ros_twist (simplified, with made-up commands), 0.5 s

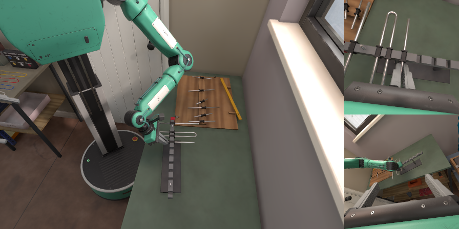R 363 -235 471, 33 82 -47, 74 -53 -41, 110. L 456 228 115, 31 49 -81, 85 -53 0, 5. Base. Camera 911 -9 908, -56 34 -76, 51 86 1

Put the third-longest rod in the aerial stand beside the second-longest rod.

right_twist: {linear: {x: 0.000, y: 0.000, z: 0.000}, angular: {x: 0.00, y: 0.00, z: 0.00}}
right_gripper: {position: 0.110}
left_twist: {linear: {x: -0.002, y: -0.002, z: 0.018}, angular: {x: 0.00, y: 0.00, z: 0.00}}
left_gripper: {position: 0.016}
cmd_vel: {linear: {x: 0.000, y: 0.000}, angular: {z: 0.000}}
